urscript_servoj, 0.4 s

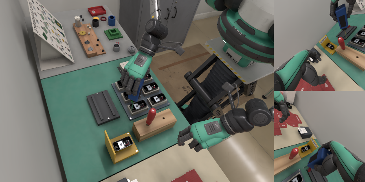R joints 106 35 -113 106 61 -40 57, 531 -9 1034, 7 8 -99, 84 53 10, 36, tips 12 21 124, 22 71 125, 4 73 125, -13 65 122, -27 67 109. L joints 110 80 -121 129 59 -48 46, 444 238 1011, -1 -3 -100, -97 26 0, 54, tips 15 -12 124, 23 -81 125, 6 -81 126, -10 -40 66, -21 -40 59. Torso joints 346. Base. Camera 775 337 1584, -35 -49 -80, -89 45 11
servoj([1.8420, 0.6186, -1.9765, 1.8440, 1.0573, -0.7002, 0.9867]) # right
rq_move(160) # right
set_thumb([0.012, 0.021, 0.124]) # right
set_index([0.022, 0.071, 0.125]) # right
set_middle([0.004, 0.073, 0.125]) # right
set_ring([-0.013, 0.065, 0.122]) # right
set_little([-0.027, 0.067, 0.109]) # right
servoj([1.9260, 1.3981, -2.1050, 2.2447, 1.0336, -0.8331, 0.7956]) # left
rq_move(112) # left
set_thumb([0.015, -0.012, 0.124]) # left
set_index([0.023, -0.081, 0.125]) # left
set_middle([0.006, -0.081, 0.126]) # left
set_ring([-0.010, -0.040, 0.066]) # left
set_little([-0.021, -0.040, 0.059]) # left
set_torso([0.346])
set_base([0.000, 0.000, 0.0000])

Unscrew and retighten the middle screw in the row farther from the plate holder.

servoj([1.8563, 0.9395, -2.0223, 2.0215, 1.6607, -0.5428, -0.0559]) # right
rq_move(200) # right
set_thumb([0.018, 0.062, 0.108]) # right
set_index([0.021, 0.048, 0.118]) # right
set_middle([0.004, 0.057, 0.120]) # right
set_ring([-0.013, 0.064, 0.121]) # right
servoj([1.9279, 1.3978, -2.1082, 2.2448, 1.0321, -0.8326, 0.7965]) # left
set_little([-0.021, -0.040, 0.060]) # left
set_base([0.000, 0.000, 0.0001])
